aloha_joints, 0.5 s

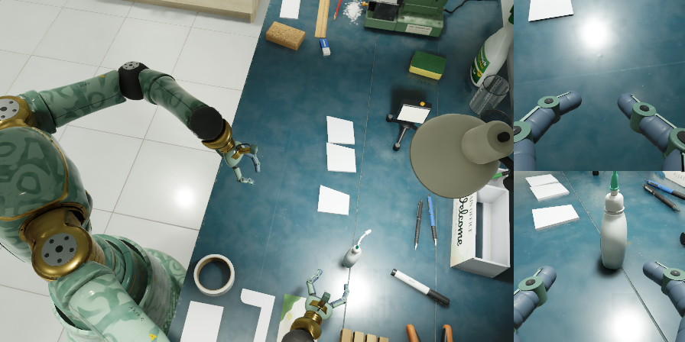R joints 97 81 -124 76 -150 -35 -36, 474 -413 75, 86 43 -28, 45 -89 0, 50, tips 0 -31 96, 0 30 97. L joints 88 8 -74 92 -115 73 -64, 447 -144 159, 33 -48 -81, -83 -56 -1, 21, tips 0 16 97, 0 -15 97. Torso joints 272. Camera 200 -547 991, 27 42 -87, 84 -54 0
[1.540, 0.131, -1.283, 1.600, -2.013, 1.269, -1.120, 0.25, 0.000, 0.016, 0.097, 0.000, -0.015, 0.097, 1.694, 1.416, -2.161, 1.333, -2.618, -0.619, -0.629, 0.60, 0.000, -0.031, 0.096, 0.000, 0.030, 0.097, 0.272]

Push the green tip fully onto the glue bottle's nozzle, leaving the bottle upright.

done
